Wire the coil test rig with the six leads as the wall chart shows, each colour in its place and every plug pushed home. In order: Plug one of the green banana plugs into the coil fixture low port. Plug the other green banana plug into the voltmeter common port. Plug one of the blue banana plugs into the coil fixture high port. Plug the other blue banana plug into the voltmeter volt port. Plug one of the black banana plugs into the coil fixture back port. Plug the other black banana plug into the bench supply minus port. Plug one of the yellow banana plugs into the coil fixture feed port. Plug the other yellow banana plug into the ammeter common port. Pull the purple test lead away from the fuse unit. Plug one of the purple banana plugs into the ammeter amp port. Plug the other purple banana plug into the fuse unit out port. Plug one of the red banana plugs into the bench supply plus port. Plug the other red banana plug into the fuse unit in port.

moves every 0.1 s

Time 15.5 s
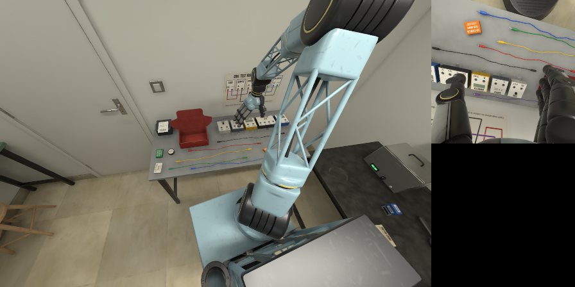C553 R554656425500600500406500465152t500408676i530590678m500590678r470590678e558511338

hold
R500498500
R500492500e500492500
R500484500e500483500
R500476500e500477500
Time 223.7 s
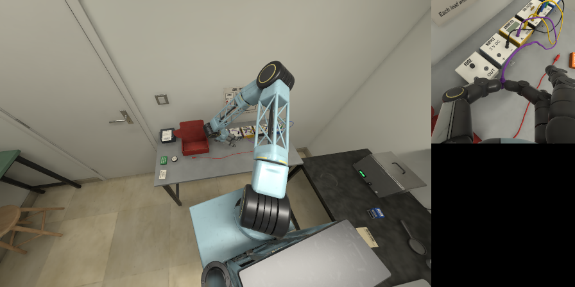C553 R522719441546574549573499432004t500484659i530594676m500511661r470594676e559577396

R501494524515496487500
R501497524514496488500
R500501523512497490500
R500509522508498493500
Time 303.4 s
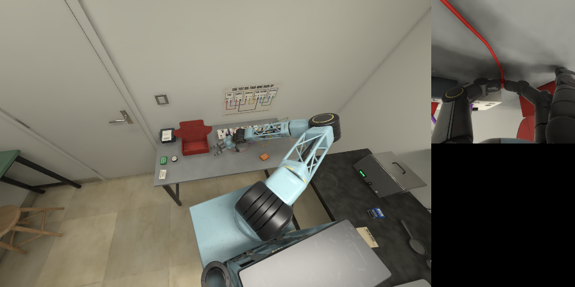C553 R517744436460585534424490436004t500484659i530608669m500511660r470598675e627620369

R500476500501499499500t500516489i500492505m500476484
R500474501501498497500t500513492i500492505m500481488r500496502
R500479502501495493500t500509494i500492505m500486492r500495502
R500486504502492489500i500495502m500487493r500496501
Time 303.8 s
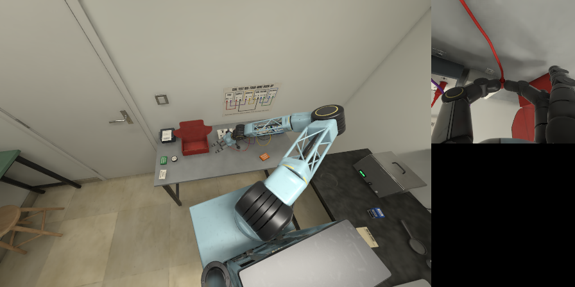C553 R517735437464587534426496432004t500484659i530600675m500511660r470594677e625610371

R499492505502489487500i500499500m500486492r500499500
R499495505503488485500t500511493m500483490
R500496505503488484500t500513492i500498501m500481488
R499497505503488484500t500515491i500497501m500478486
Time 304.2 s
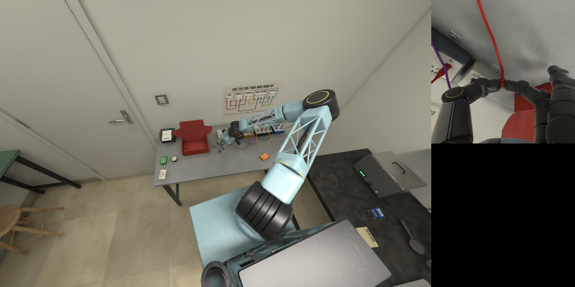C553 R517734439477592533440513421004t500484659i530598675m500511661r470594677e613597378

R500497505502488484500t500516490m500476484
R500497505502488483500t500518488i500498501m500474481
R500496504503488483500i500499500m500473481
R499497504503488484500
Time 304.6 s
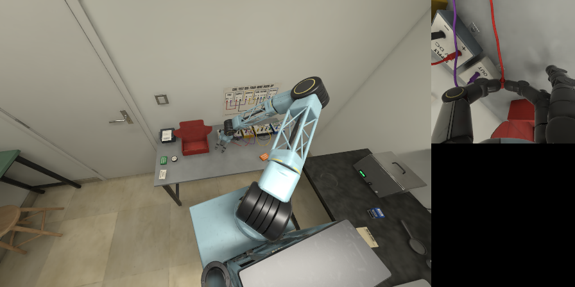C553 R517733440492594534459528413004t500484659i530595676m500511661r470594677e599587385

R499497504503488484500
R499497504503488484500
R498497502503488484500
R497496501504487485500
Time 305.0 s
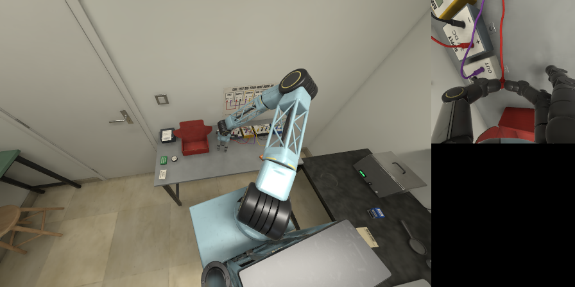C553 R517732442506592538482539410004t500484659i530595676m500511661r470594677e585582390

R496495501505487485500
R496496500505487486500
R495496500505487486500
R496496500505487486500
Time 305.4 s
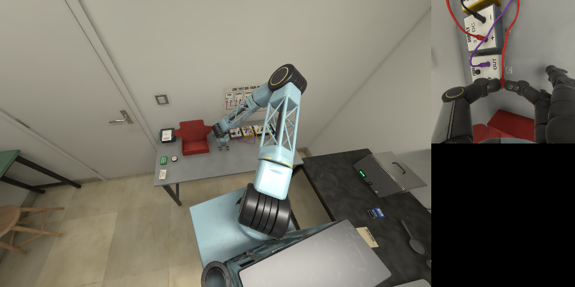C553 R516730442514588546504546411004t500484659i530595676m500511661r470594677e574579393

R496496500505487486500
R496496500505486486500
R496496500505486485500
R496496499505487485500
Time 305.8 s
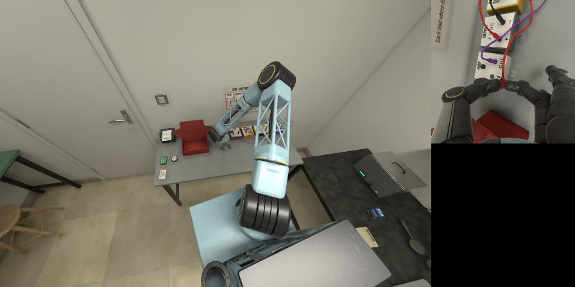C553 R514728442522580557534548419004t500484659i530595676m500511661r470594677e562577396

R496496499505487486500
R497496500505487486500
R497496499505487486500
R495495497506488485500
